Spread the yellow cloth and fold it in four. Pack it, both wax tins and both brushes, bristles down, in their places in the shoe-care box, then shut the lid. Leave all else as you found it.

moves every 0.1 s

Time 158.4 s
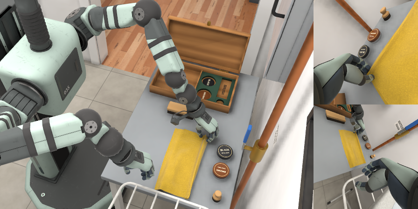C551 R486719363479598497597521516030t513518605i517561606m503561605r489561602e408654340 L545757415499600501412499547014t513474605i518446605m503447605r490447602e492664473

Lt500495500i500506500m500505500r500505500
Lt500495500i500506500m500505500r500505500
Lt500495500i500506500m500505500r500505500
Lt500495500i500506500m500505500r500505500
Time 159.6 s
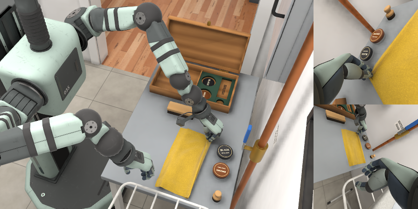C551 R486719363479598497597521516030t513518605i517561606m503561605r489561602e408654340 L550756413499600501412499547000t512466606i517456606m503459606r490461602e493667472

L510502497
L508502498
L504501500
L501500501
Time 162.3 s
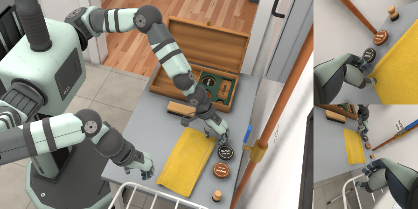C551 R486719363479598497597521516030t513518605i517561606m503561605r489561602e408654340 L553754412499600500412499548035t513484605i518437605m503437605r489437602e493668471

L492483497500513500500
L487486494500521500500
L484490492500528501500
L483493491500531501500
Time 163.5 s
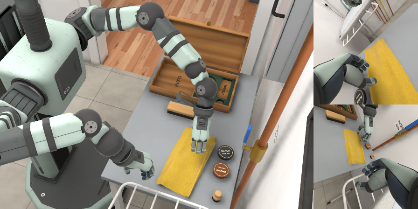C551 R486719363479598497597521516030t513518605i517561606m503561605r489561602e408654340 L533743400499600501515500599035t513484605i518437605m503437605r489437602e495669474

L485495492500525500500
L489496495500518500500
L493497498500510500500
hold
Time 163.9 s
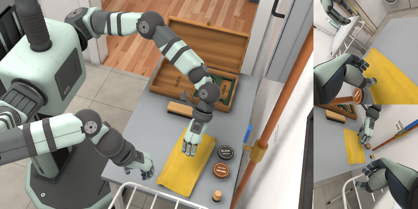C551 R486719363479598497597521516030t513518605i517561606m503561605r489561602e408654340 L528742397500600501542500591035t513484605i518437605m503437605r489437602e495674470

L499499501
hold
hold
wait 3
L498506500500501500500
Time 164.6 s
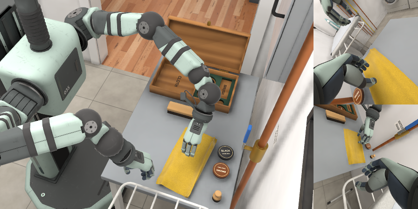C551 R486719363479598497597521516030t513518605i517561606m503561605r489561602e408654340 L528742397500600501542500591035t513484605i518437605m503437605r489437602e495674470

L498513499
L497522497499501500500
L496527496499502500500
L496528496
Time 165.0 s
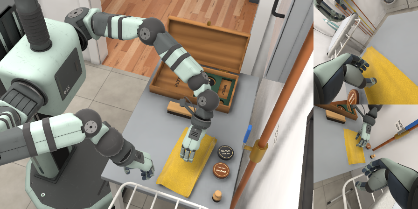C551 R486719363479598497597521516030t513518605i517561606m503561605r489561602e408654340 L527750395499600500544500590035t513484605i518437605m503437605r489437602e496680468

L497524498
L498517500
L499511501
L499505501
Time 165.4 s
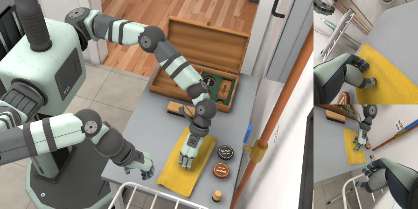C551 R486719363479598497597521516030t513518605i517561606m503561605r489561602e408654340 L527759395499600500545500590035t513484605i518437605m503437605r489437602e496685466

hold
L499500502
R499500501 Lm500499500
hold
L499501502i499501500
L499502502
hold
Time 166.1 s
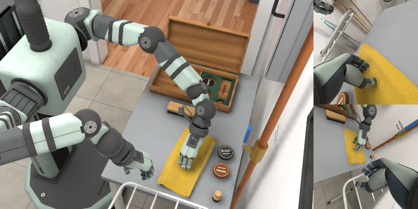C551 R486719363479598497597521516030t513518605i517561606m503561605r489561602e408655340 L527759395500600500545500590035t513484605i517437605m503437605r489437602e496686466

L500502501
Lm501499501
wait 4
Li501500500
Lt499498499i501501500m500501500r500502500
Lt499495500i500505500m499505500r500505500
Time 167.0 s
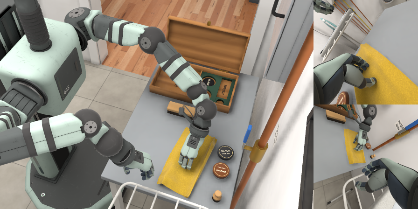C551 R486719363479598497597521516030t513518605i517561606m503561605r489561602e408655340 L527759394500600500544500590033t513484604i518438605m504438605r489438602e496686466

Lr500505500
Lt500496500i500505500m500505500r500505500
Lt500495500i500505500m500505500r500505500
Li500505500m500505500r500506500
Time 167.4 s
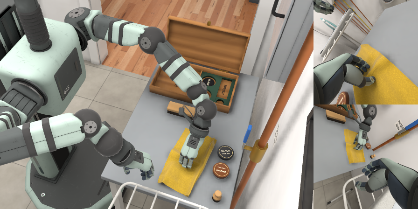C551 R486719363479598497597521516030t513518605i517561606m503561605r489561602e408655340 L527759394499600500545500590023t512479605i518443605m503444605r489444602e496686466

Lt500495500i500505500m500505500r500506500
Lt500495500i500506500m500505500r500506500
Lt500495500i500506500m500505500r500506500
Lt501494500i500506500m500505500r500506500
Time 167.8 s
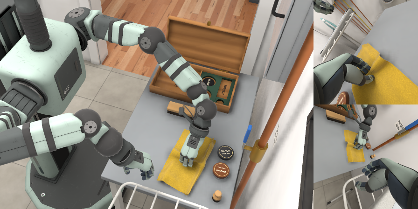C551 R486719363479598497597521516030t513518605i517561606m503561605r489561602e408655340 L527759394500600500545500590013t512475605i518448606m503450605r489452603e496686466

Lt501494500i500507500m500505500r500506500
Lt500494500i500507500m500505500r500506500
Lt500494500i500508499m500505500r500506500
Lt500493499i500509498m500505500r500506499
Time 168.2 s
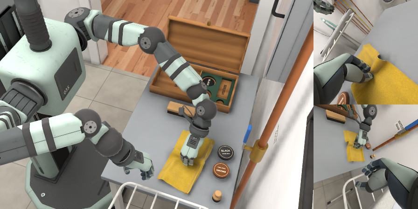C551 R486719363479598497597521516030t513518605i517561606m503561605r489561602e408655340 L527759394500600500545500590004t512471606i518454607m503455606r489459603e496686466

Lt500496499i500504499m500506500
Lt500497499m500507499
Lt501492498i499504499m500502499
Lt501487497i499506498m501503498
Lt501483495i499508497m501503497
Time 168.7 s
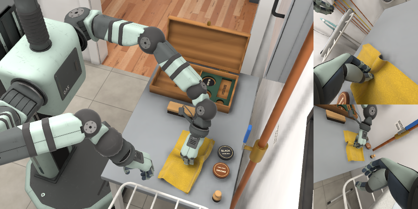C551 R486719363479598497597521516030t513518605i517561606m503561605r489561602e408655340 L527759394500600500545500590001t512471606i518458606m503457606r489462602e496686466

L499499502
L499493502
L500479502m500505498
L502464502500499500500
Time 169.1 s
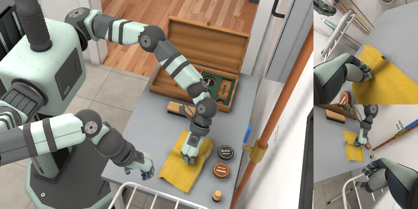C551 R486719363479598497596521516030t513518605i517561606m503561605r489561602e408655340 L527755395499600500544500590000t512470606i518458606m503456606r489462602e496683466

L503458502501495500500
L504460503502490500500
L504469504503483501500
L504479504504476502500
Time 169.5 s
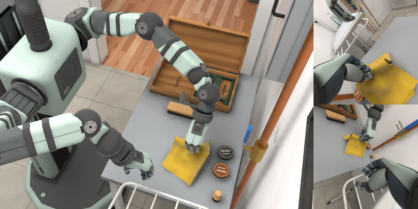C551 R486719363479598497597521516030t513518605i517561606m503561605r489561602e408655340 L529739395499600503531498595000t512470606i518458606m503456606r489462602e494672469

L503485504505472502500
L503487505506470501500
L503488505506470501500
L503489505506470502500
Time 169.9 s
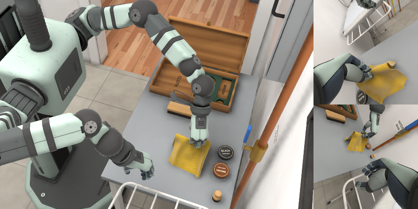C551 R486719363479598497597521516030t513518605i517561606m503561605r489561602e408655340 L531734397493599509490490599000t512470606i518458605m503456606r489462602e489661470

L503489505506470502500
L503488505506470501500
L503488504505470501500
L503488505505470502500
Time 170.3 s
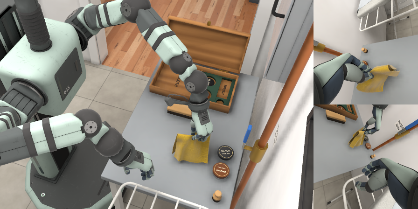C551 R486719363479598497597521516030t513518605i517561606m503561605r489561602e408655340 L532729399485598513449481584000t512470606i518458605m503456606r489462602e483655468

L503488505506470502500
L503488505506470502500
L502490505505471501500
L500493506505473501500
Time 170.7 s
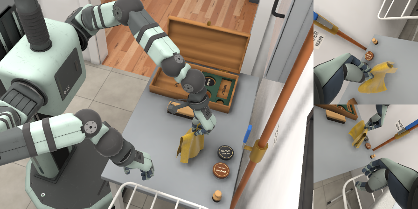C551 R486719363479598497597521516030t513518605i517561606m503561605r489561602e408654340 L533725400476596512419473553000t512470606i518458605m503456606r489462602e478654462

L495500507504479501500
L489509508503486501500
L481519509
L475526511501498500500e503496509
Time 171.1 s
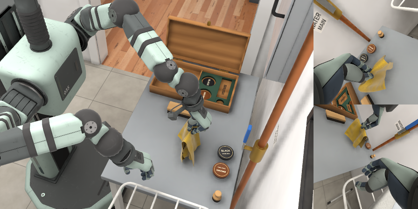C551 R486719363479598497597521516030t513518605i517561606m503561605r489561602e408654340 L529728403472595511410470532000t512470605i518458605m503456606r489462602e476653460

L470530513
L467532513
L467531513
L468530512
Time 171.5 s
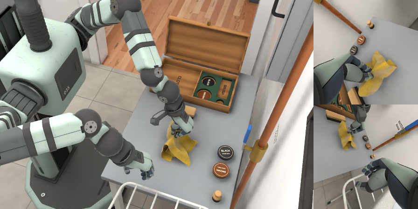C551 R486719363479598497596521516030t513518605i517561606m503561605r489561602e408655340 L516742408472595511410470532000t512470605i518458605m503456606r489462602e477651464

L469528512
L471526511
L473523510
L476520510
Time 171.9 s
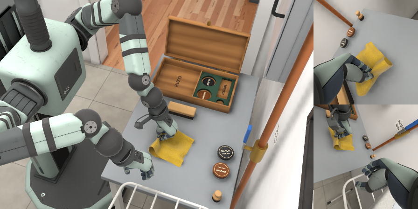C551 R486719363479598497597521516030t513518605i517561606m503561605r489561602e408655340 L504753412472595511410470532000t512470605i518458605m503456606r489462602e478652464

L482514508
L489508505
L495503503
L498501502
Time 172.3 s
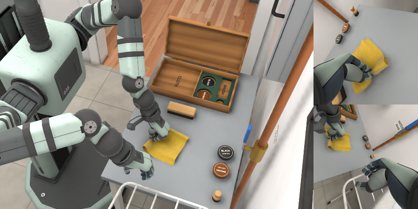C551 R486719363479598497597521516030t513518605i517561606m503561605r489561602e408655340 L498757414472595511410470532000t511470606i518458605m503456606r489462602e478652464

hold
hold
hold
L501491501
L503480502
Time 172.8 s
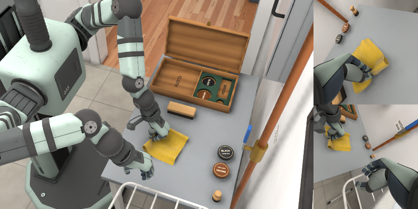C551 R486719363479598497596521516030t513518605i517561606m503561605r489561602e408655340 L499756414472595511410470532000t512470605i518458605m503456606r489462602e477652464

L506465503
L509453504
L511444505
L510443506
